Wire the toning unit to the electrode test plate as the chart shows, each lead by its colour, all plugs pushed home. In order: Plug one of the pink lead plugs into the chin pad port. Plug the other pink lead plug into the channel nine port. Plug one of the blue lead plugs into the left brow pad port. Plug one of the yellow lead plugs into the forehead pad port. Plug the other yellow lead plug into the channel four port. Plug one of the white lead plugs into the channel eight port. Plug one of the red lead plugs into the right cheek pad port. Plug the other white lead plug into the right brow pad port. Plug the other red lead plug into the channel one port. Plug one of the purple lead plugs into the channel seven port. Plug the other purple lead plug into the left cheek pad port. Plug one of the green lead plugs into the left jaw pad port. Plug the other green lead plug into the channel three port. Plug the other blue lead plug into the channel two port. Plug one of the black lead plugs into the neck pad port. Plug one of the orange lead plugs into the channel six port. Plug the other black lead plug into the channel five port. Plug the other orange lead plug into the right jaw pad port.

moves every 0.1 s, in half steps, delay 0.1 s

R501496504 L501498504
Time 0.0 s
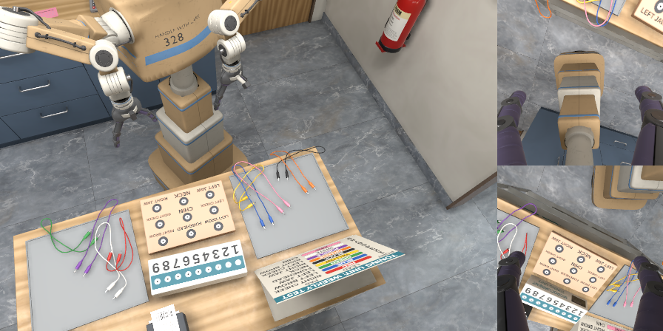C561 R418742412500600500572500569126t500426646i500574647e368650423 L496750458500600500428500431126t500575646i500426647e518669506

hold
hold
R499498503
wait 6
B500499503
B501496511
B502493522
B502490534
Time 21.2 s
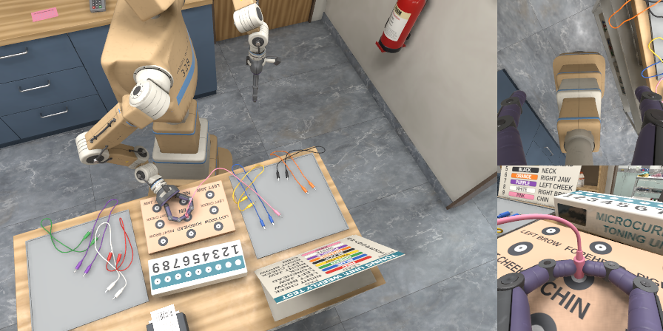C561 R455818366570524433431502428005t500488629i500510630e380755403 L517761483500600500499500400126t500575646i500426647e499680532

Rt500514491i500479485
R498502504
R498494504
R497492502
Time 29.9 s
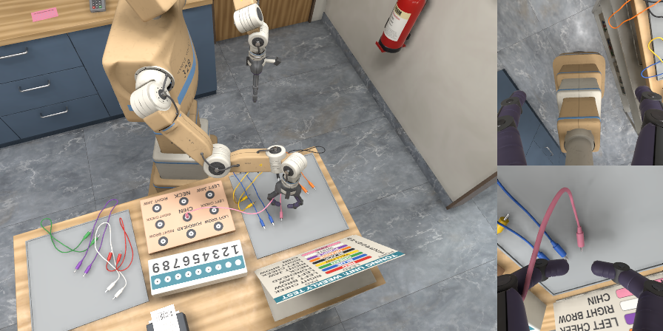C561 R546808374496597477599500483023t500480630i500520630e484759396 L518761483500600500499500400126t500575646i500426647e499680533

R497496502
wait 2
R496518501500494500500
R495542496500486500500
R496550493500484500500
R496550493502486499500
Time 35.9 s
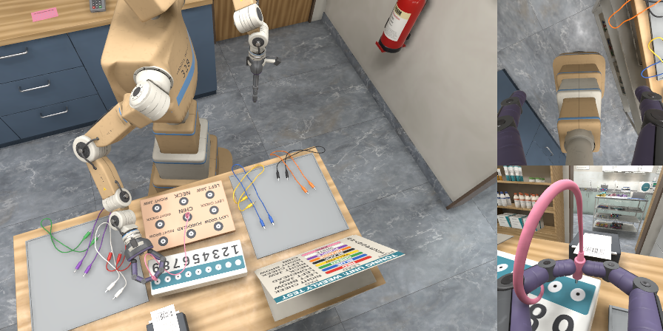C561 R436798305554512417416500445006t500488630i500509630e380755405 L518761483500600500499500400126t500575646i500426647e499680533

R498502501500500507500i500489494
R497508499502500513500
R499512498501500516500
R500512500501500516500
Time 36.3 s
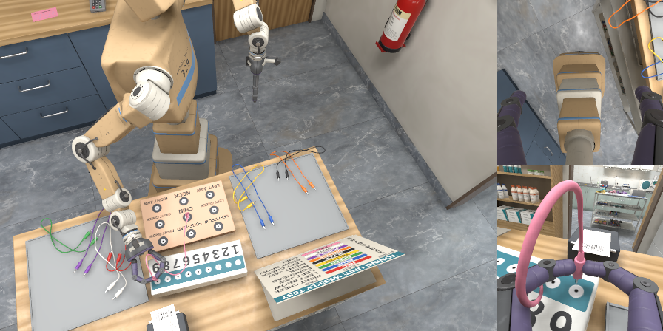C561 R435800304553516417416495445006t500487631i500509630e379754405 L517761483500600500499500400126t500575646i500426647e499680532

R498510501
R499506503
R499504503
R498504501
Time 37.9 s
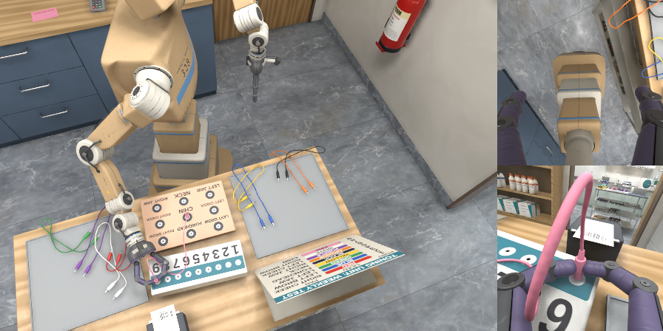C561 R436807304552519417417490445005t500488630i500510630e382757403 L518761483500600500499500400126t500575646i500426647e499680532

R497510502503500501500
R497502502
R497496502
R497494502
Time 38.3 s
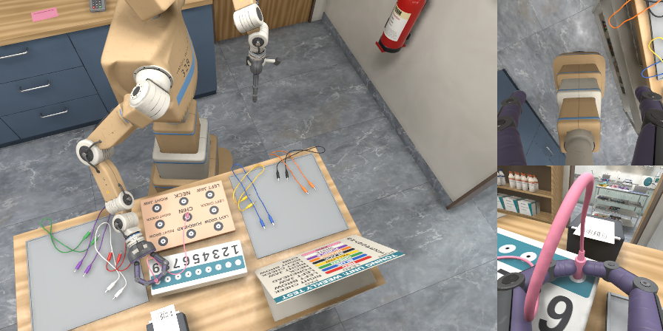C561 R436807304552520417417491445005t500488630i500510630e382757403 L517761483500600500499500400126t500575646i500426647e499680532

hold
hold
Rt500513491i500480487
Rt500509494i500486491
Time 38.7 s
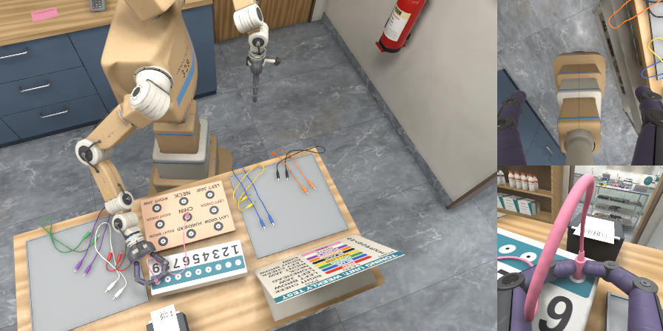C561 R436807304552520417417491445005t500488630i500510630e382756403 L518761483500600500499500400126t500575646i500426647e499680532

R498496501t500500498i500498497
Rt500494501i500507500
Rt500494501i500509501
Rt500495500i500508501
Ri500504501
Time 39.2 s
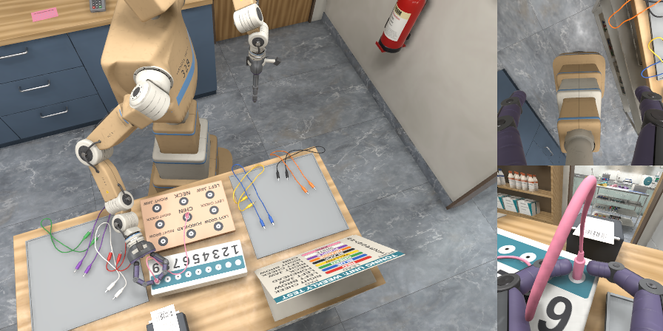C561 R436807304552520417417491445017t500482631i500516630e382756403 L517761483500600500499500400126t500575646i500426647e499680533

Rt500500499i500501500
Rt500501500
Ri500499500
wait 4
R498498501
hold
hold
R498496501
hold
Rt500494500i500506500
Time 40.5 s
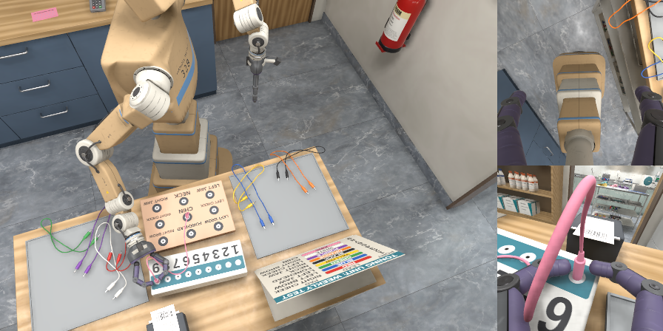C561 R436807304552520417417491445019t500482630i500517631e382757403 L517761483500600500499500400126t500575646i500426647e499680532

R498496504t500485502i500518505
R496496505t500482507i500519508
R494494506t500486507i500514506
R496492508
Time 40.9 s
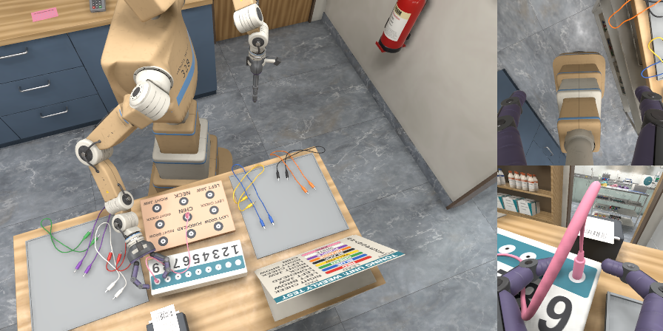C561 R436807304552520417417491445052t500466635i500534637e381756403 L517761483500600500499500400126t500575646i500426647e499680532

R494492509
R492492513
R488488518
R486484522
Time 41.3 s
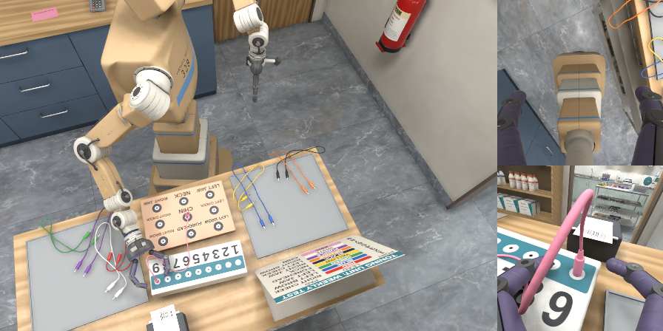C561 R434805306552520417417491445059t500462638i500537638e380755405 L518761483500600500499500400126t500575646i500426647e499680533

R482482527
R480480531
R479478533
R477478535
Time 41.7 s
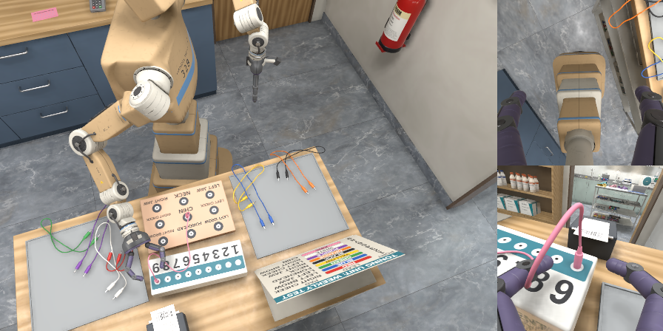C561 R431802312552520417417491445060t500461638i500537638e377752410 L517761483500600500499500400126t500575646i500426647e499680532

R477478535e487486538
R481480530e494494541
R488486518e498498526
hold
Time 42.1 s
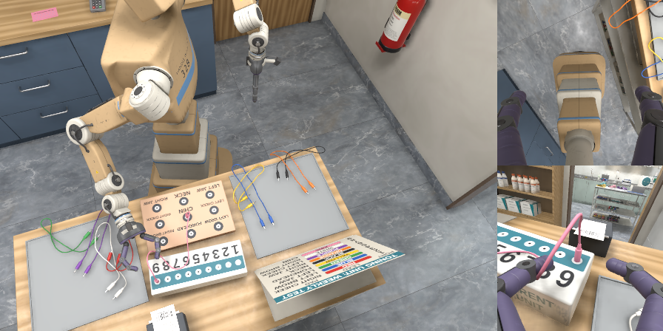C561 R427798319552520417417491445060t500461638i500537638e374749418 L517761483500600500499500400126t500575646i500426647e499680532

hold
R498496501
hold
R496496505
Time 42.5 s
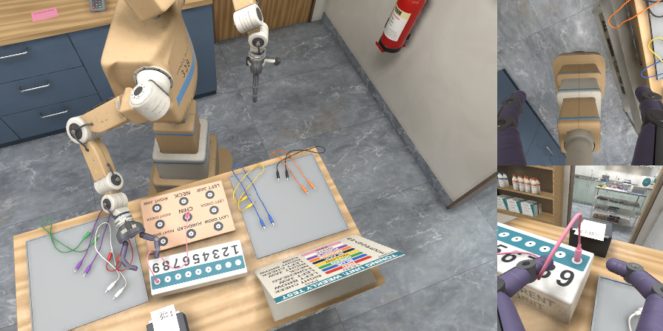C561 R427798319552520417417491445060t500461638i500537638e374749419 L517761483500600500499500400126t500575646i500426647e499680532

R488494525e501500526
R481490547e500494550
R495486561499498498500
R520482561
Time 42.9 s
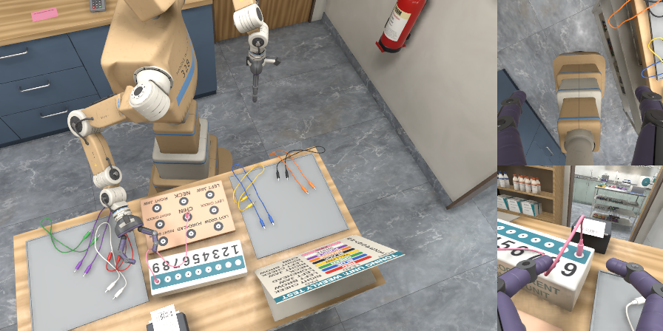C561 R424797325552520417417490445060t500461638i500537638e374748425 L517761483500600500499500400126t500575646i500426647e499680532

R560490553496492498500
R594498543493486497500t500502498i500495494
R610504537491482501500t500512492i500488492
R610504537487480506500i500489494
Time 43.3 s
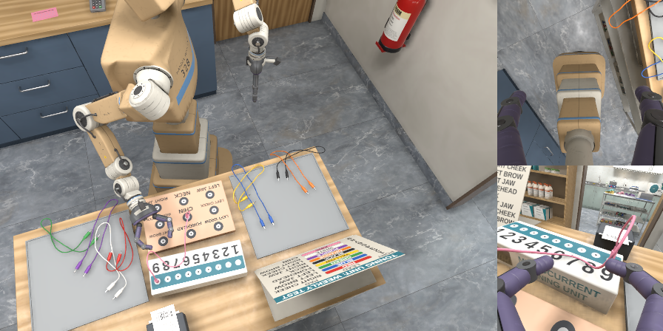C561 R440796336558517420421489440054t500463636i500534635e376749432 L517761483500600500499500400126t500575646i500426647e499680532

R609502540483478514500t500508495i500490497
R610502541477476523500
R612504540470474535500t500502500i500495500
R610502537465472545500t500503500i500496500
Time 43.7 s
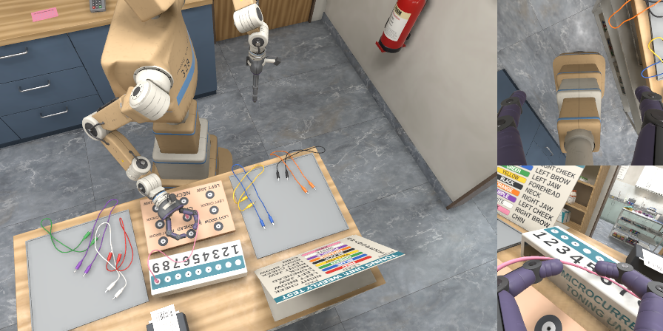C561 R465797344569515429435469431033t500474630i500523630e381757429 L517761483500600500499500400126t500575646i500426647e499680532

R604500536462470557500t500506500
R598500535459468564500t500506499i500497498
R593498534458466567500t500502500i500499500
R586498531461466570500t500500499i500495498
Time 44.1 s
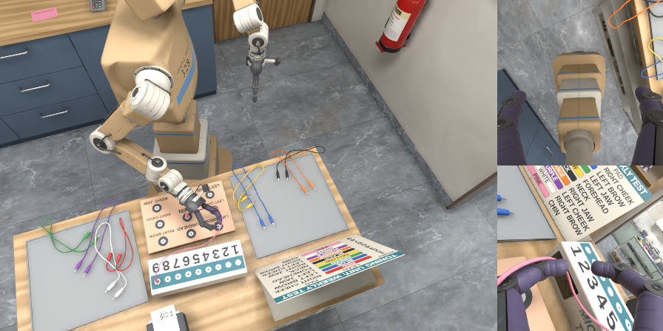C561 R489798352575527439474428436023t500480629i500519630e387764421 L517761483500600500499500400126t500575646i500426647e499680532

R580498528463466571500t500500501i500501501
R578496527464464572500e574542442
R575494524468464570500
R575492524469462569500t500502500
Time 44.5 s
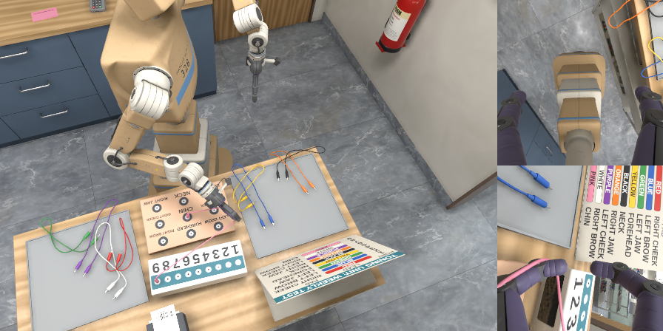C561 R505800357569551449534415460024t500478630i500519630e398771409 L517761483500600500499500400126t500575646i500426647e499680532

R569492521477468559500t500504500
R569492521482472548500
R566494518486476543500t500508499
R565502514485472553500t500511498e635448353
